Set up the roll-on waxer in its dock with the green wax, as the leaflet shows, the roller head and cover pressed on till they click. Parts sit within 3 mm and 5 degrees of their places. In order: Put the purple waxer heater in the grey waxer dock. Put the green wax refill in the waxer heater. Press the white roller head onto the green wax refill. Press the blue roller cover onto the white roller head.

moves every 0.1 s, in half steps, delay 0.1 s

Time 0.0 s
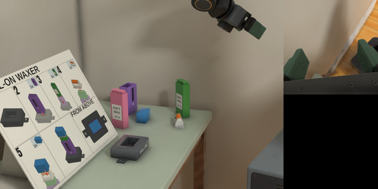C518 R583564601576557531534506406094e599502529

hold
B500500503
B500500511
B500500523
B500500535
R498500499 B500500545
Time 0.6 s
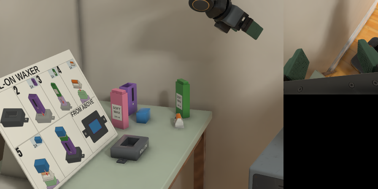C518 R579564599574557535538506408094e599502528

B500500554
B500500563
B500500569
B500500574
R499500498 B500500578
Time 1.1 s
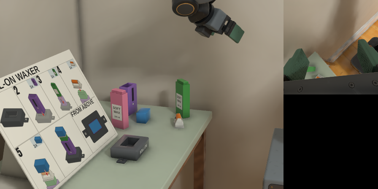C518 R560564587565557550558506418094e595502523

B500500581
B500500581
B500500580
B500500577
B500500572
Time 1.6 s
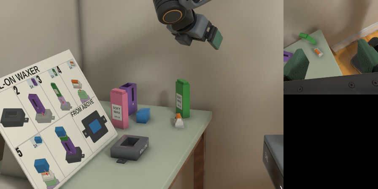C518 R540564566548557567579506439094e593502515

B500500566
R501500502 B500500559
B500500550
B500500539
B500500528
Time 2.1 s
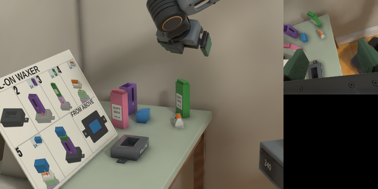C518 R530564547532557576590506458094e592502508

R500500502 B500500517
B502500507
R500500502 B511500501
B525500499
B535500499
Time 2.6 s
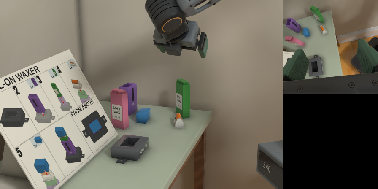C518 R526564542528557577592506462094e591502505

B534500500
B523500500
hold
hold
hold
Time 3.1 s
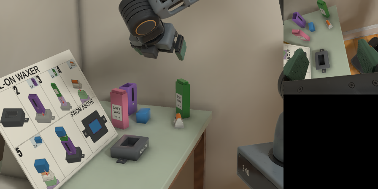C518 R514564539529557577592506461094e578502502

hold
R492510525500494500488
R487518551498488498500
R481526578498480498500
R475532593498470498500
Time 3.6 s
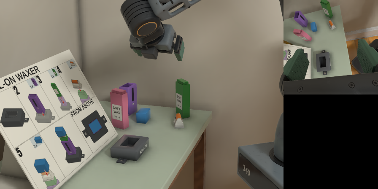C518 R512568549523558578595505469093e577502504

R475532597498464498500
R473532597498462498500
R475530591498460498500
R476528587498460496500
R476524583500460498500
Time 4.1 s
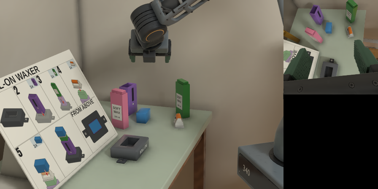C518 R505576571500560580600502498082e576503508

R476524581500460498500
R477526579502460498500
R477524577502460500500
R477524575500460500500
R479524574500460500500
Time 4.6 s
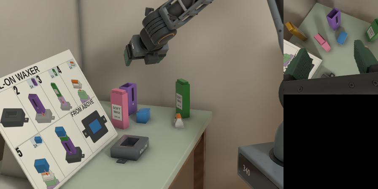C518 R499583592473560575594501533082e573505515

R479524574500462498500
R479526576498462496500
R479526578496460496500
R478528580496462496500
R477528579495464494500
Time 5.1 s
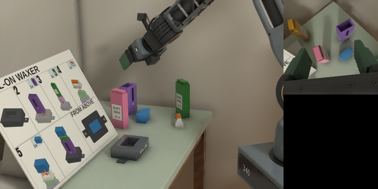C518 R493590612450563559577500564082e567510529

R479528578493468493500
R481532578493472491500
R481536578495474490500
R480538568495478492500
R485534550498484496500
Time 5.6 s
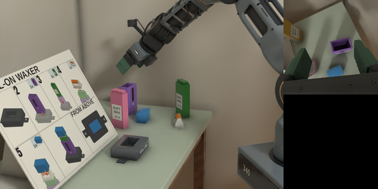C518 R487600634441571539555500583082e560528551

R491524529500492500500
R495510513
hold
hold
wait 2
R496520504500498500500
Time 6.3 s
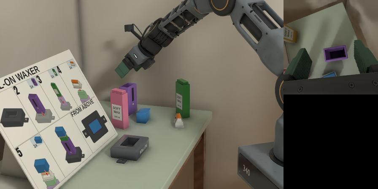C518 R486603638440571537552500585082e559532555

R495542509
R493556513500498500500
R493556511500496500500
R493546509
R493536507
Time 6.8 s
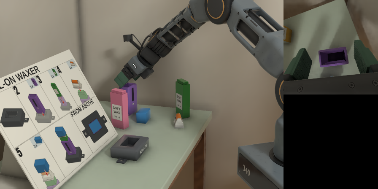C518 R484615640439571535550500587082e556541560

R494518503
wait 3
R500500500500500500460
R500500500500500500460
R500500500500500500460
hold
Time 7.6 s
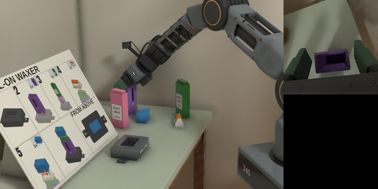C518 R483619641439571535550500587082e555543561

hold
R500500500500500500460
R500500500500500500460
R500500500500500500490
R500500500500500500490
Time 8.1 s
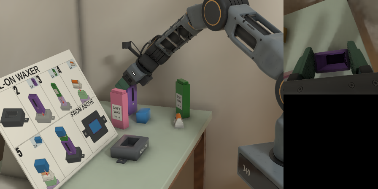C518 R483619641439571535550500587060e555543561

R500500500500500500490
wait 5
R502476498
R503452494
R512430477500498500500
R522422458500496502500
R532424439502496502500
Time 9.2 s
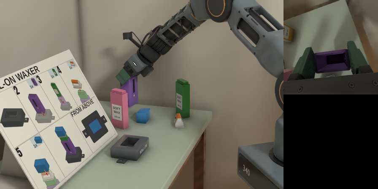C518 R485608637438571535549500587060e557537558

R539436422502494502500
R540450410500492502500
R541462402500492500500
R540476398500492500500
R536488394502492502500
